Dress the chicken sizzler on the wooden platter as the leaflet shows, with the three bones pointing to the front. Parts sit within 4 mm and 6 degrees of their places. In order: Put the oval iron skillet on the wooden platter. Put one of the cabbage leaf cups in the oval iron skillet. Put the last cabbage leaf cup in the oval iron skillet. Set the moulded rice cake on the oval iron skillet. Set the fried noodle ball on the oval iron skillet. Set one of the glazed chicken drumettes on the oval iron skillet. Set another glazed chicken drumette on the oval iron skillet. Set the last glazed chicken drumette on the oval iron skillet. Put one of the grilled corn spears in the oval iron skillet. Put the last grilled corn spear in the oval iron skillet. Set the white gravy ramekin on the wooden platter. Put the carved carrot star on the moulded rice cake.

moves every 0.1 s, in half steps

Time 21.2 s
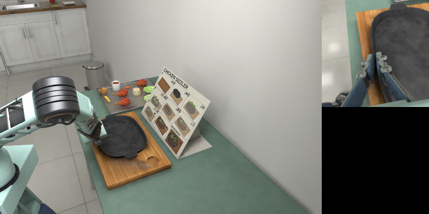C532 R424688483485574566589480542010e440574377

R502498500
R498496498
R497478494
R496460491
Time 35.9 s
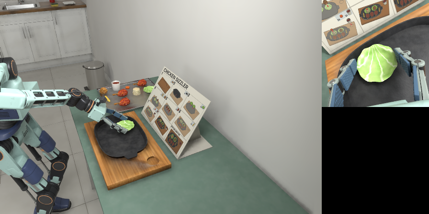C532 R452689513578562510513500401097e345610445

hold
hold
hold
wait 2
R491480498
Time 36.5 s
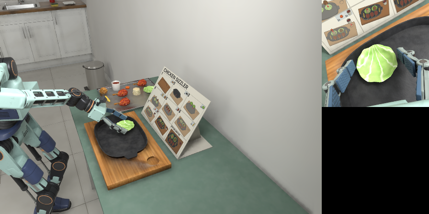C532 R452688513578562510513500401103e345610445

R484460501
R486456523
R497462549e530476517
R511472577e563494529
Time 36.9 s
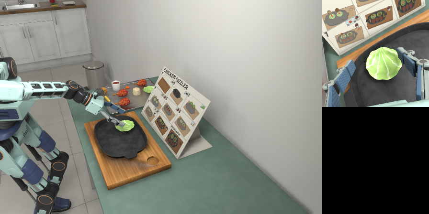C532 R449680518578562510513500401103e345603446

R520482594e582502537
R524492601e593510549
R526494601e592514556
R527494601498500500500e592516564
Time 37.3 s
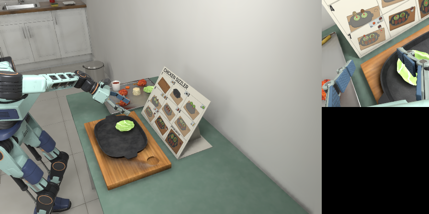C532 R454677539578562510513500401103e365604457

R527498601e587514571
R527500601e579512574
R525500599e572512578
R528500603e567512583
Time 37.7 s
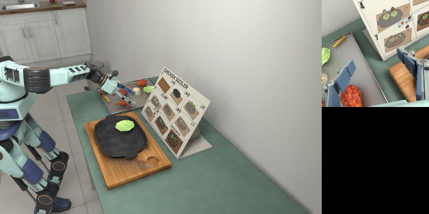C532 R460676561578562510513500401103e383607474

R528504603e562518588
R527506599e554520589
R527504599e546514589
R527506601500498500500e540518594
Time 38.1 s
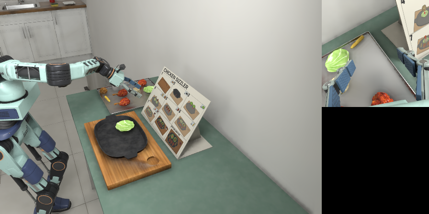C532 R467677584578562510512500401103e395611494

R527508599e534522593
R527512601e529522596
R527516599500498498500e521520598
R525516589e515522589
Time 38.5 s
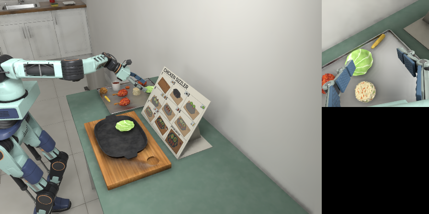C532 R473680606578562510513499401103e402615516

R521520579e508528576
R514522554
R508528531
R504514511
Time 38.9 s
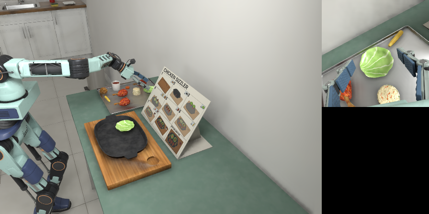C532 R476684619578562510513499401103e403620529

R502504502
hold
hold
R513516502500500500506
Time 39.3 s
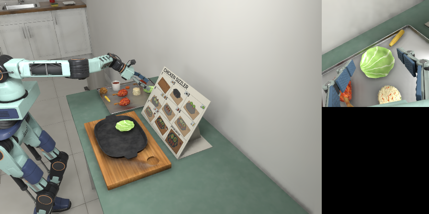C532 R477685619578562510513500401103e403620529

R523532506
R521538504e500528510
R511534502
R504518501
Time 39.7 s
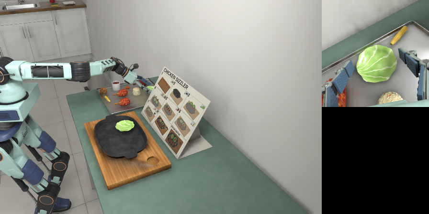C532 R480692620578562510513500401109e403625532

R502502502502498500500
hold
hold
R498500500500500500476
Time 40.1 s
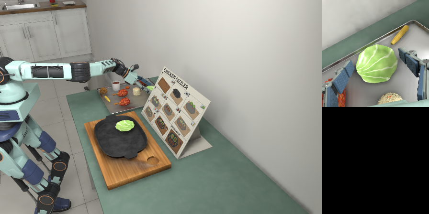C532 R481693620578562511514500401109e403625531

hold
hold
R502500500
hold
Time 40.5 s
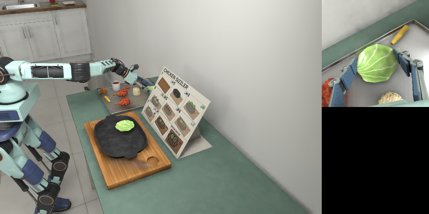C532 R481693620578562511514500401088e403625531

hold
R500498500
R497480496
R494458491500502500500
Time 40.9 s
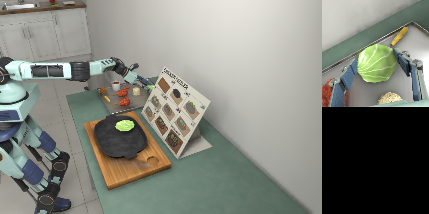C532 R480690619578562511514500401088e403624531

R484446470500506500500e501468471
R476446450500508500500e497466454
R472454426500510500500e495464442
R469464412498512500500e491470431
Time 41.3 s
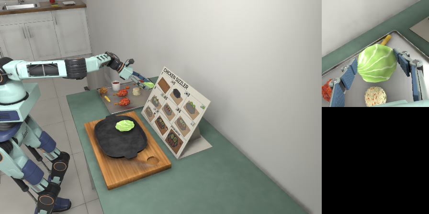C532 R475679607579561506508500400088e402616521

R471468404500514500500e488474427
R473480399500516502500e484476430
R476486397498516502500e481476430
R480490396498516500500e479484431
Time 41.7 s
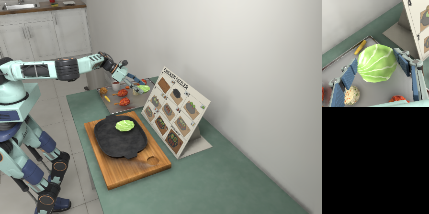C532 R469675585579562498497500400088e399611505

R482492396500516500500e474484430
R484496395500516500500e470484430
R484498395498516502500e469488435
R486498395498516502500e465490433
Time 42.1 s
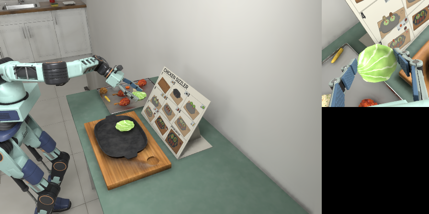C532 R465673562578562489486501401088e392608489

R488500394498516500500e464490438
R490502396498516500500e462492442
R490502396500516500500e458494443
R490504396500516500500e454494442
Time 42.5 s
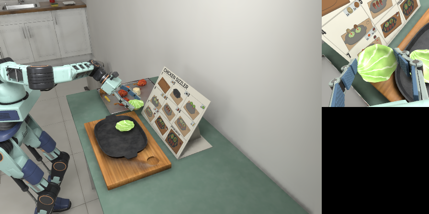C532 R463674539576562480474500403088e383606475

R494506395500516500500e453496444
R496508397500514500500e451496448
R496510395498514500500e452498454
R498512394498516500500e456500460
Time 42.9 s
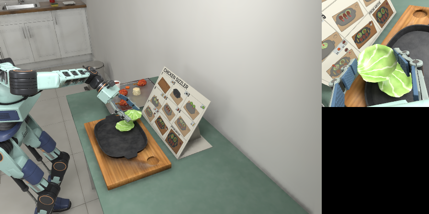C532 R462675519574562473465500406088e372605463

R501516398500516500500e456504462
R503520400500514500500e459510465
R505526407498514500500e466512470
R505530420498512500500e473516477
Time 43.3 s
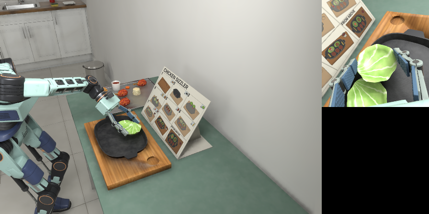C532 R463681495570562464454500411088e363607456

R504532448500508500500
R503528471
R502518489500502500500
hold
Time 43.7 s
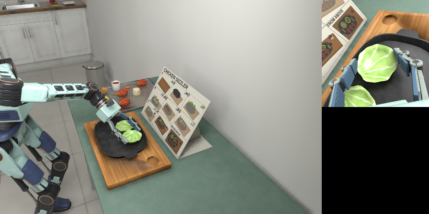C532 R463685489569562462452500412088e361610454

hold
hold
R500506500
R500514502500498500500
R500514502
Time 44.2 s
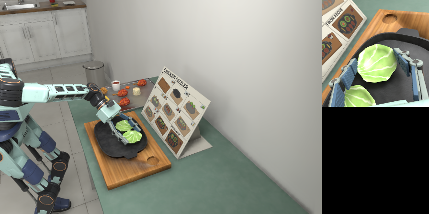C532 R464686489569562462452500412088e362611454

R500510500
hold
hold
R500500500500500500515
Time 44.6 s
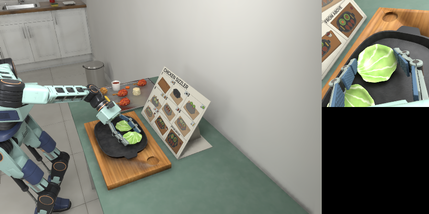C532 R464688489569562463453500412088e362612454

hold
hold
hold
hold
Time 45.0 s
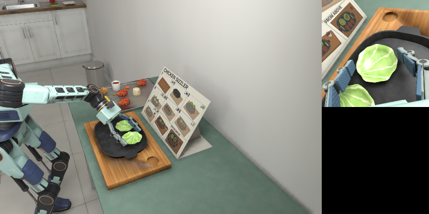C532 R463688489569562463453500412103e362612454

hold
R493480505
R486460513
R480452534500496500500
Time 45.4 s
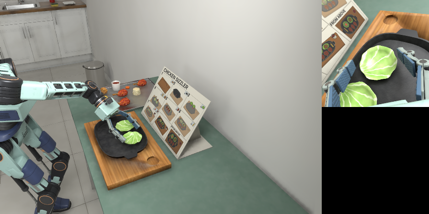C532 R461683491570561463453500412103e361608454

R480456557500494500500e510472508
R483466581500490500500e526484517
R488476596500488500500e538490527
R491486603500486500500e546494538
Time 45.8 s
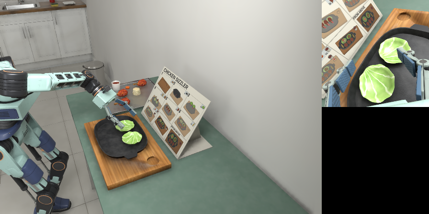C532 R458676507572561468459500409103e366603458

R494488605500486500500e548500540
R494492605500486502500e552502547
R494494605500486502500e550500547
R496496605500484500500e549504552
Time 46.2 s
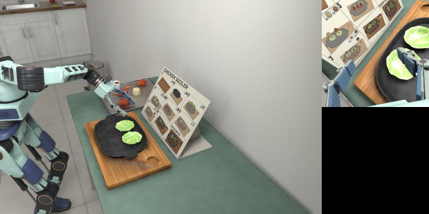C532 R456674533575562477471500404103e377603468

R495496603500484500500e547508554
R495498603500486500500e548510560
R494500607500484500500e544506561
R496500607500484500500e540506561
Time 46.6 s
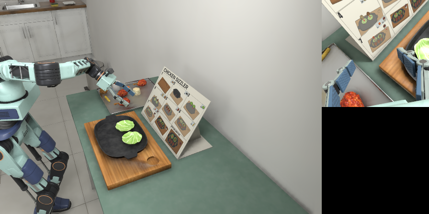C532 R455674556577562486482500402103e388605481

R495500603500486500500e539510566
R496504605500484500500e537514566
R495504603500484500500e532510569
R495506603502484500500e527514568
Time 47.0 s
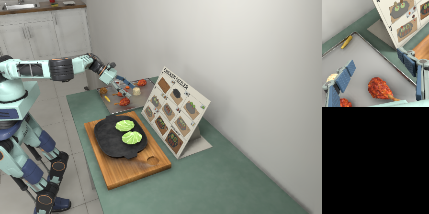C532 R454674579578562494493499400103e396607497

R496506605502484500500e524514573
R495508603500486500500e522512573
R495510603500486500500e518512574
R494514597502486500500e513514567
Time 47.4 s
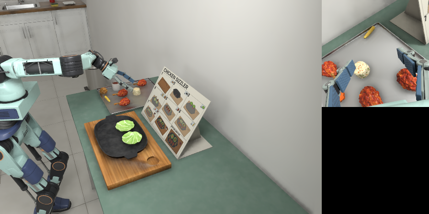C532 R454676599579562501502499400103e401610513

R494518585502486500500e509520559
R495518560500490500500e506516542
R499518535502494500500e503512526
R499512515502496500500e501510506
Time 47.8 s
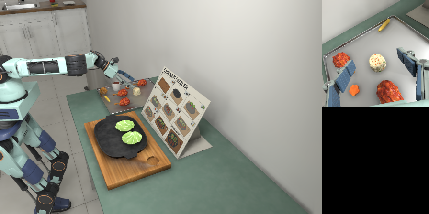C532 R453680613578562507509500400103e402613524

R499504504
R500500500
hold
R500500500500500500464
hold
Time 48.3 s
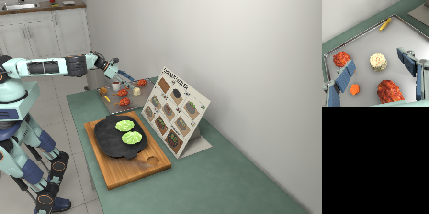C532 R453680613578562508510500400103e402614523

hold
hold
hold
hold
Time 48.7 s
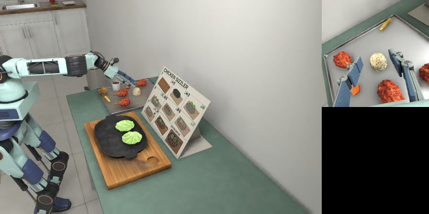C532 R453680613578562508510500400067e402614524

R502504500
R512520500
R523536502
R521542502e502526508
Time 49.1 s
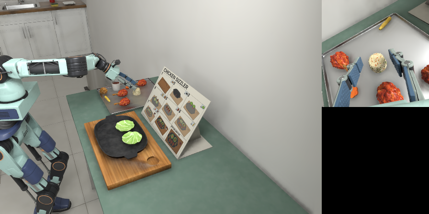C532 R455684614578562508510500400067e402616524

R511538502
R504522501
hold
hold
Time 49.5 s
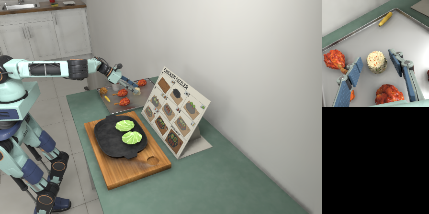C532 R457690614578562508510500400067e403619525

hold
R500500500500500500476
hold
hold
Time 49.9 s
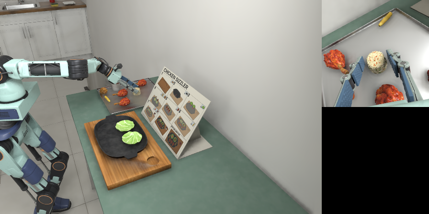C532 R457690614578562508510500400057e403619525

hold
hold
hold
hold
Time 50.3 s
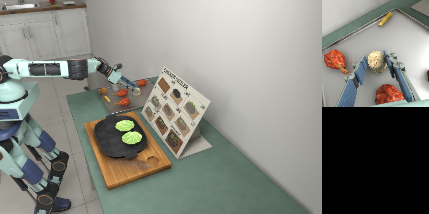C532 R457690614578562508510500400044e403619525

hold
R499478496e500494488
R500458488
R499446464
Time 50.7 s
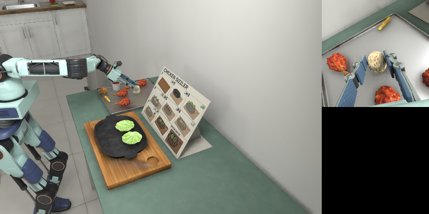C532 R457685613578562508510500400044e403617523

R496448438e490458435
R496456415e483468412
R496466403e476468405
R497476399e469470402
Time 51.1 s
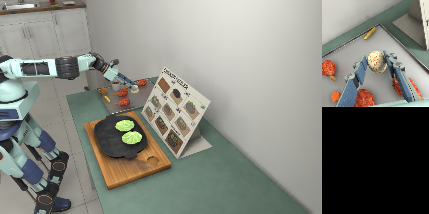C532 R456676596578562508510500400044e399609506

R495484397e463476401
R495488397e455478403
R494492395e449482406
R494494395e441482407
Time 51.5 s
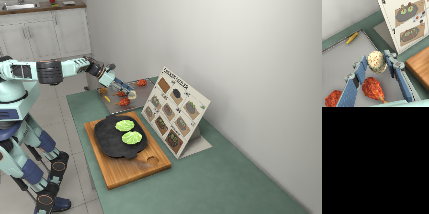C532 R454673570578562508510500401044e389604484

R494496395e437484414
R494500395e428484414
R496500397e426486425
R495502397e421490430
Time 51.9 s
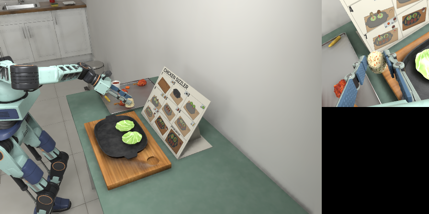C532 R453673547578562507510499400044e374601465

R494504395e416490435
R495506397e416490443
R495510397e415492449
R494516403
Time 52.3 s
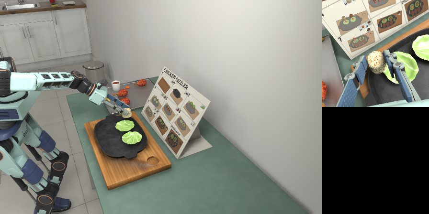C532 R452675524578562507510499400044e355599452

R496518415
R497520442
R498520466
R499514484
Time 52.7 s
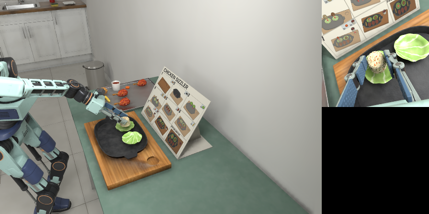C532 R451679513578562507510499400044e345599447

hold
hold
hold
R498512502
R496524503
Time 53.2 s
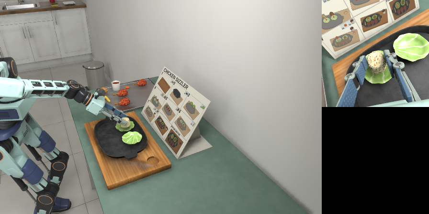C532 R451680513578562507510499400043e345601447

R498526502
R498520502e501530494
R498512500e499520496
hold
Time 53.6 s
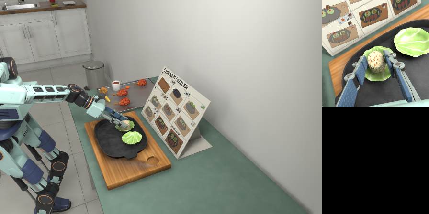C532 R451685513578562507510499400044e345606446

hold
hold
R500502500500500500511
hold
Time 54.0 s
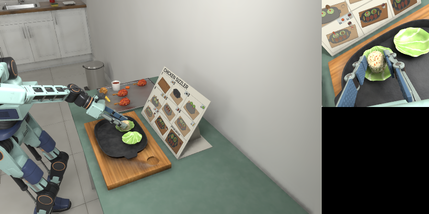C532 R450685513578562507510499400046e345606446

hold
hold
hold
hold
R492478500
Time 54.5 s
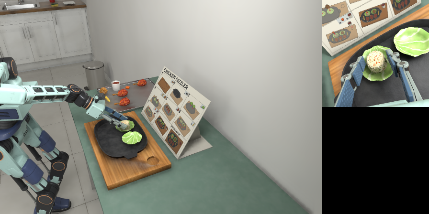C532 R450685513578562507510499400055e345606446

R482458503
R481456526
R482462554
R481472581500500502500e550486525
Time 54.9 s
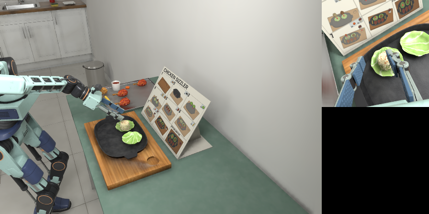C532 R446676521578562507510499400055e346598448

R474482599e570502533
R469490604498500502500e584508543
R469492602e587506552
R464496601500500502500e587508559
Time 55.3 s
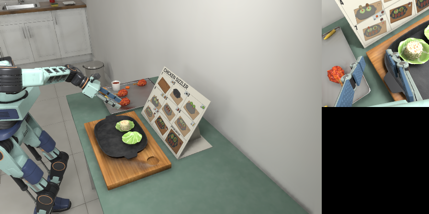C532 R439673544577563507510499400055e363599457

R461498603e589508569
R460498599500500502500e587508583
R458500600498500502500e587512591
R456502598498500502500e582516598
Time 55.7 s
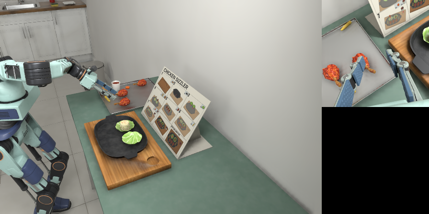C532 R430673566576564507510499400055e382601474

R454502598e575516606
R453504597500500502500e565518614
R451506595498500502500e556518620
R447508594499500504500e541498631
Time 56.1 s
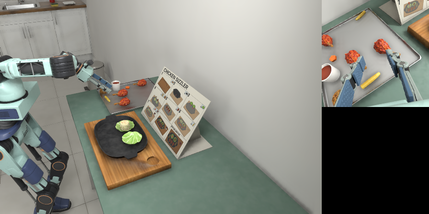C532 R419674587575565507510499400055e397605500

R446508592e527474631
R444508590e511456641
R442512589500500502500e497452641
R442516580e491470622
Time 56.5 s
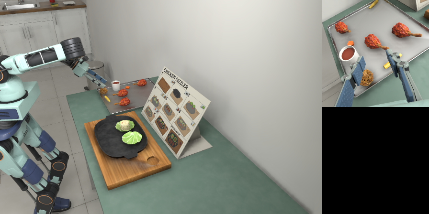C532 R407676607575566507509500400055e400597531

R446520569e484482609
R460522548e486494578
R475522529500498502500
R490514510
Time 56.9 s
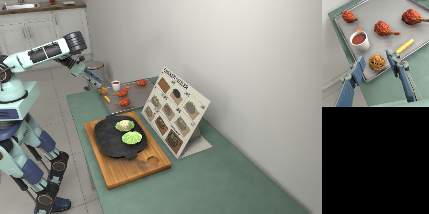C532 R399680616574566507510500400055e397596549

hold
hold
R500500500
R502504502500500500512
